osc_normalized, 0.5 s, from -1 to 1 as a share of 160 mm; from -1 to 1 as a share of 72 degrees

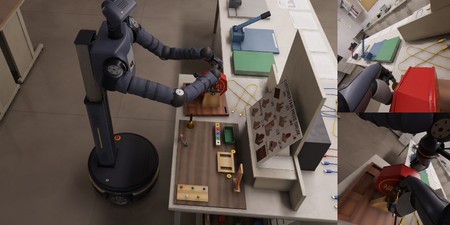R 568 101 176, 0 -1 -100, 3 100 -1, 11, tips 15 28 125, 16 64 126, 6 44 74, -10 40 66, -22 39 59. L 618 256 178, 0 0 -100, -70 -71 1, 11, tips 16 -28 124, 15 -65 125, 7 -43 74, -10 -40 66, -21 -39 60. Base. Camera 425 -1412 1535, -4 69 -73, 100 8 2

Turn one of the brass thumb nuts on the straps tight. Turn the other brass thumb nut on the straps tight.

[0.005, -0.003, -0.002, 0.000, 0.001, -0.202, 1.00, 0.006, 0.071, -0.024, 0.008, -0.076, -0.023, 0.001, 0.002, -0.021, 0.000, 0.000, -0.015, 0.006, 0.007, -0.021, -0.004, 0.000, 0.000, 0.000, 0.000, -0.205, 1.00, 0.002, -0.055, -0.017, 0.006, 0.058, -0.016, 0.001, 0.000, -0.017, 0.000, 0.000, -0.008, -0.001, 0.000, -0.013, 0.000, 0.000, 0.000]
